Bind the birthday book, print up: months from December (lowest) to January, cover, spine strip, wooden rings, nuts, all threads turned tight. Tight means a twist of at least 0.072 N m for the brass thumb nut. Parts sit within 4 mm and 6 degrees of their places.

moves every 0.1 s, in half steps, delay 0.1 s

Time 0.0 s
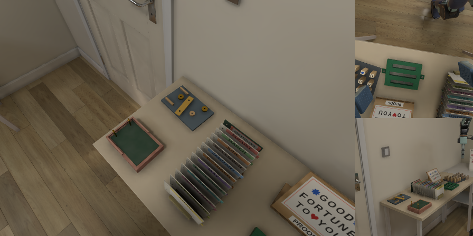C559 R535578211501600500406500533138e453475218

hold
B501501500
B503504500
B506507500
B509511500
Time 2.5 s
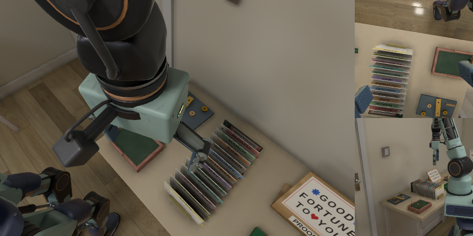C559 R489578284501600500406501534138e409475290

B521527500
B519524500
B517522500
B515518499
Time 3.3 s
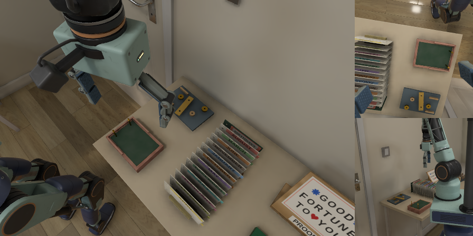C559 R477578303501600500406501534138e396475311

hold
hold
R505510501495494496460
R508522505490486492460
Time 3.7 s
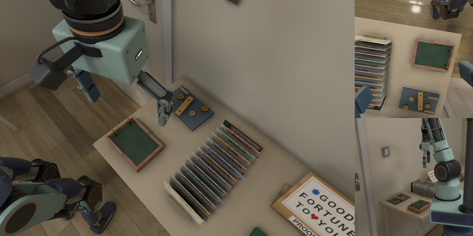C559 R477578303501600500406501533138e395475312

R510536505487480489460
R515544505485476486460
R518548506481474484460
R517548509479472485460
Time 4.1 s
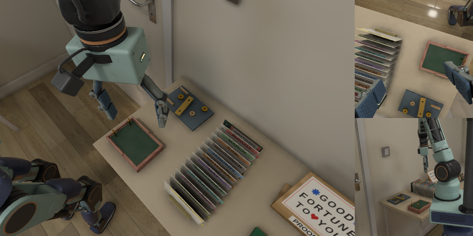C559 R480587305511599490402513517095e395475315

R517548509477472486460
R519548507476474487460
R518548506477474488460
R518548506475474489465
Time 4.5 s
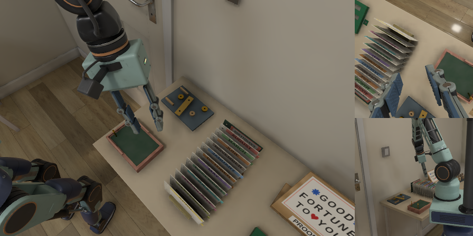C559 R484597306524594476403523494037e396478323

R518546506475476489500
R517546509473476490500
R519546507471476492500
R519546507471476492500
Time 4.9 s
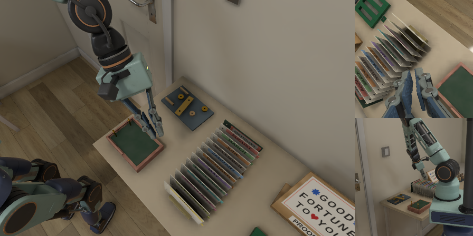C559 R488608308536586464408526470008e398486337

R516546507471478492500
R516546507471478494500
R519546507471478494500
R519548507468480494500
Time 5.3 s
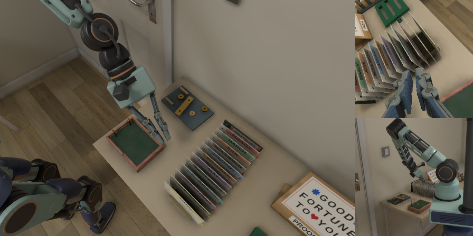C559 R492618310547575454416522450008e397502355

R517550509466480495500
R517552509467482496500
R518560506468484498500
R517560509470484497500e472638543
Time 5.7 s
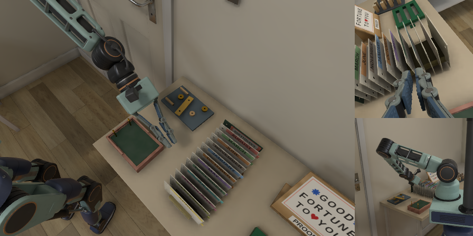C559 R495630311556561444425509435008e393528372

R513550506475486497500e471616529
R508534505483492499500e481578514
R505520501491496501500e491538505
R501506502497498499500e498510501
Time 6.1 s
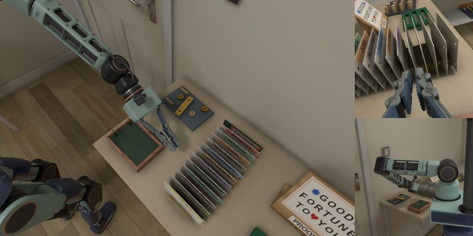C559 R498640312562550439431498428008e388552378

hold
hold
hold
hold
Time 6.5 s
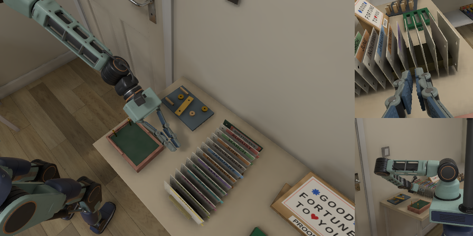C559 R498641312562550440431498428008e388553379

R511510487
R524522474501500502500
R534530463499500503500
R536534459499500503500
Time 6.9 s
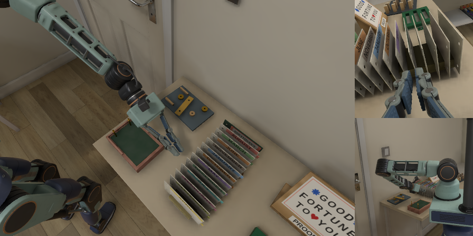C559 R501644309562551439431498428008e391555377

R532530464
R526522473
R515510486
R505502497
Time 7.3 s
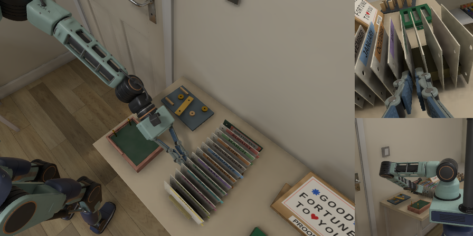C559 R508650301561551439431497428008e400561373

hold
R499500498500500500492
hold
hold
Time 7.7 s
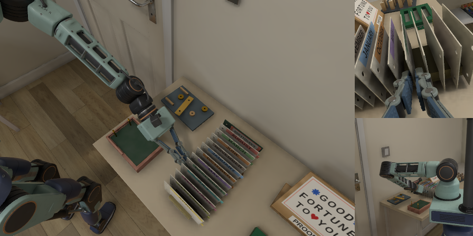C559 R508650301561551439431497428005e401562373

hold
hold
hold
R498496501
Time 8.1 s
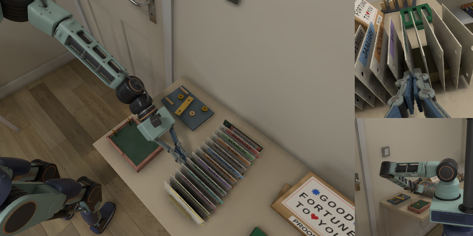C559 R508650301561551439431497428002e401562373

R494476506
R487456513
R463452536498500501500
R439458558497500502500
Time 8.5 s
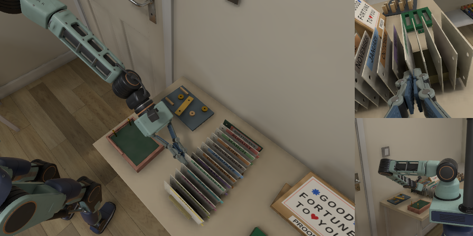C559 R506643303561551440431497428002e399557374

R426464571495500503500
R426470571495500503500
R424472572495500503500e418464515
R424474572493500504500
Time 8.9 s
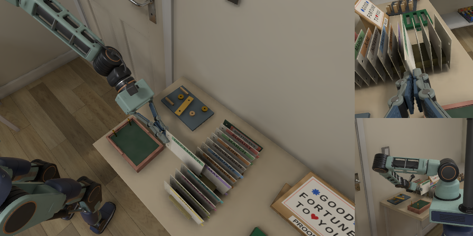C559 R490635319561550439432494427002e383547380

R434482557483500510500
R447492539473498517500
R461502521470496520500
R471506513470496523500
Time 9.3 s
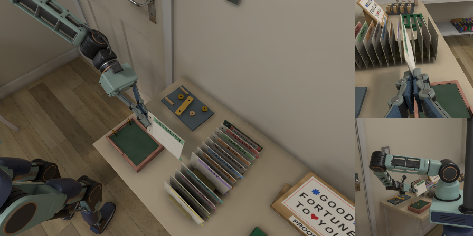C559 R476632330558546433435477428002e370541381

R475508506470496523500
R475508506470496523500
R475506508470498523500
R475506508471498525500
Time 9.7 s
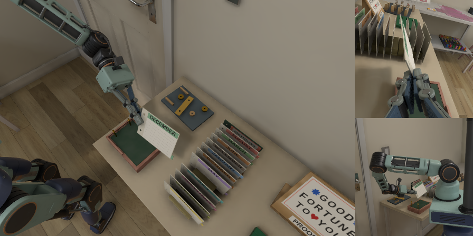C559 R470634331553539425443450435002e372543381

R474508507472498527500
R474506507472500527500e510518501
R474506507473502525500
R475508508474500527500
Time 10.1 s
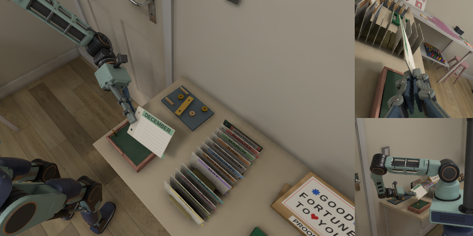C559 R464635333546532417456427448002e375546381

R475506508474500527500
R474506507474502527500
R474506507475504529500
R475506508475504529500
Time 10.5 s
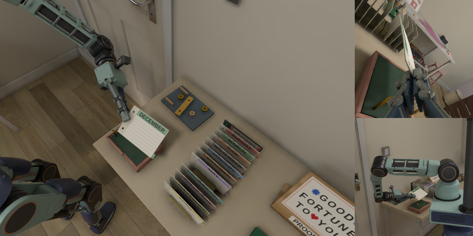C559 R458636335539524411473410464002e378550381

R476508507475504529500
R476510507478506530500
R477516505480506529500
R484522505481506526500
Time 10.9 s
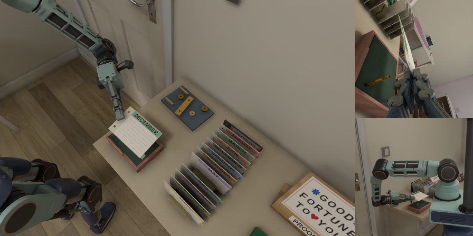C559 R453638336532516407494402481002e383555380

R492528502483504522500
R497530499489504516500
R501518497495502508500
R500506500499500503500
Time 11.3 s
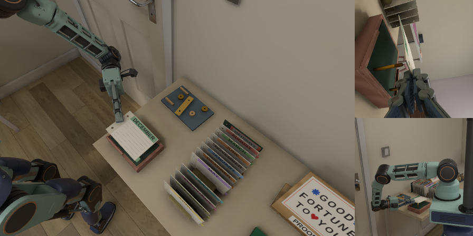C559 R451644337527510404508401492002e389564378

hold
hold
R501502497502500499500
R500504496503502498500
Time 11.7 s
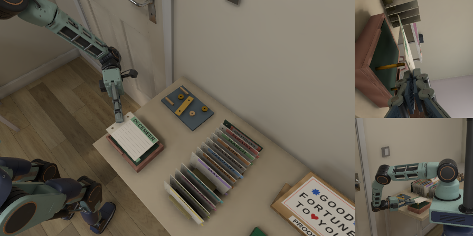C559 R451644337527510404509401492002e389565378

R500504496
R501506497
R499512498
R500518500
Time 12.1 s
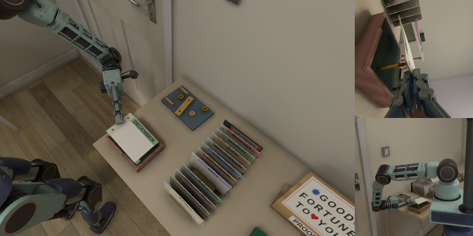C559 R451645336526511404508401491002e389565377

R500528500507500508500
R500536500514500515510
R500524500512500512503
R500508504
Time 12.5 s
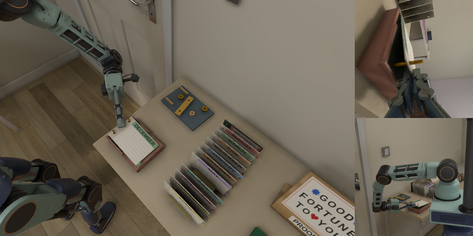C559 R451652336525518405514402485005e391566377

R495498522
R490488541502500499500e484498505
R490458541506498491500
R494432529510498482500
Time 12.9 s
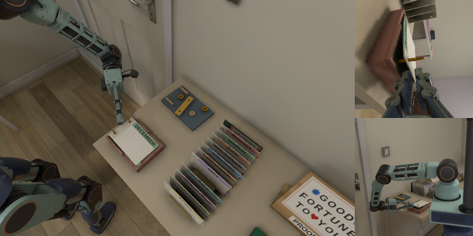C559 R450650342525520405514402483008e391565377

R511430510515498475500
R532446495517498471500
R550466486518498468500
R560486483519498470500
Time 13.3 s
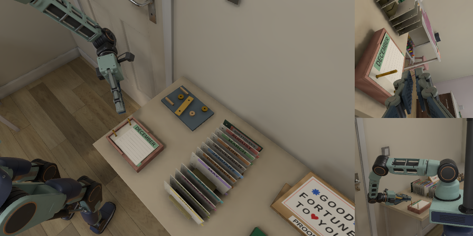C559 R454636343531526409495404471008e385550379

R567496480519498470500
R566500478522500470500e506500499
R566502478522500470500e503500498
R565500480522498470500
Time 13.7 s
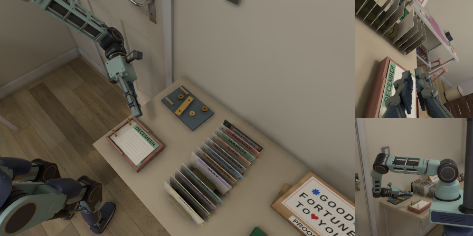C559 R468635339538532413474414457008e386548379

R567500480523498472500
R567500480524500474500
R566500478526502473500
R566502481526502473500
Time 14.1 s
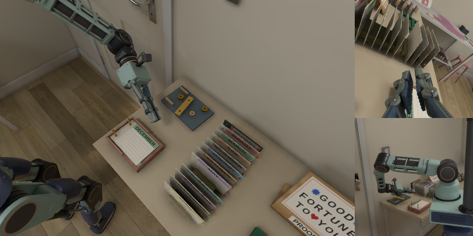C559 R483636334545538419457430443008e390547377

R564504482526502473500
R564508482526502473500
R561512482527502475500
R561516482528502476500
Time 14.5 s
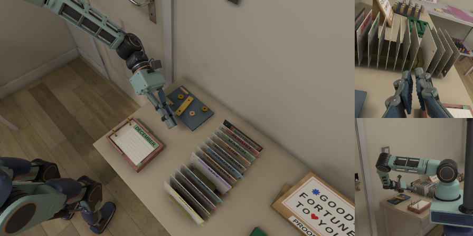C559 R498637330551543426443453433008e395549376

R561520482528504476500
R560524483528504476500e523528491
R557524482528504476500
R552526485527502479500
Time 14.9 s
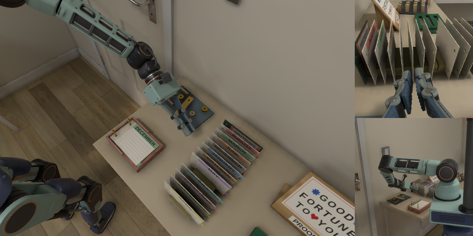C559 R511641326557548433434478428008e401553373

R544522487523502484500
R532514490517502490500
R516506495509502495500
R504502500
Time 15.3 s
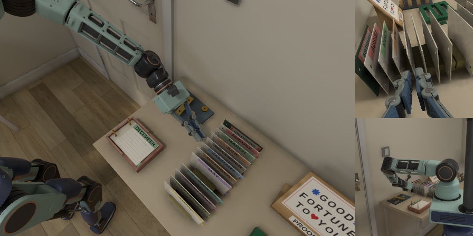C559 R519645323561551439431497428008e406557371

hold
hold
R507508489499498498500
R517518478
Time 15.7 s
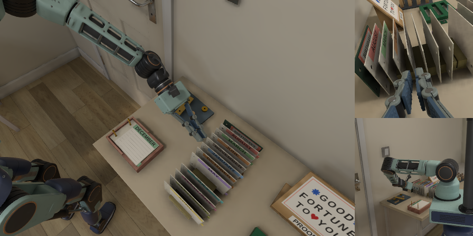C559 R520646323561551439431497428008e407557370

R520520476
R520516479
R513510490
hold
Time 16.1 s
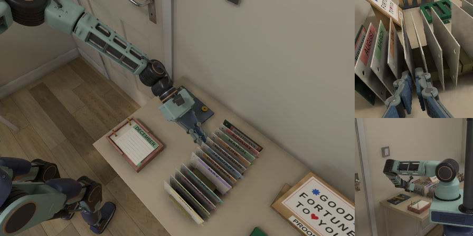C559 R524650318561550439431497428008e410561368

hold
R500500500500500500492
hold
hold
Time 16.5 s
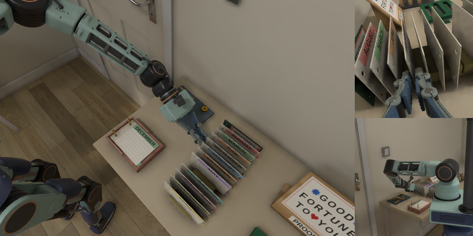C559 R524650318561550439431497428003e411562368

hold
hold
hold
R498496501
R493476504
